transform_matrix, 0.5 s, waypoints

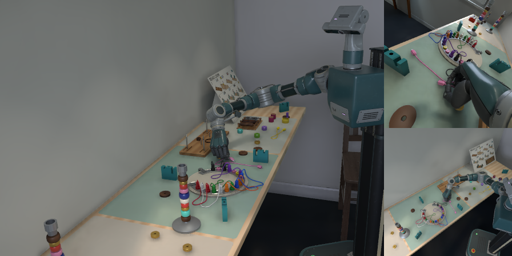R 538 -145 9, -24 12 -96, 40 92 1, 0, tips 17 40 106, 19 50 108, 6 44 72, -10 40 64, -21 39 58. Base. Camera 937 1401 699, -15 -94 -32, -98 18 -6
matrix: -0.887 0.396 -0.236 0.538 0.379 0.918 0.117 -0.145 0.264 0.014 -0.965 0.009; gripper: 0.000; thumb: 0.017 0.040 0.106; index: 0.019 0.050 0.108; middle: 0.006 0.044 0.072; ring: -0.010 0.040 0.064; little: -0.021 0.039 0.058
base: 0.000 0.000 0.000

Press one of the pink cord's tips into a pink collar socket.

matrix: -0.952 0.305 -0.001 0.597 0.305 0.952 0.011 -0.156 0.004 0.010 -1.000 0.079; thumb: 0.019 0.052 0.099; index: 0.021 0.038 0.099; middle: 0.006 0.044 0.066; ring: -0.010 0.040 0.059; little: -0.021 0.039 0.054
base: 0.001 0.000 0.000
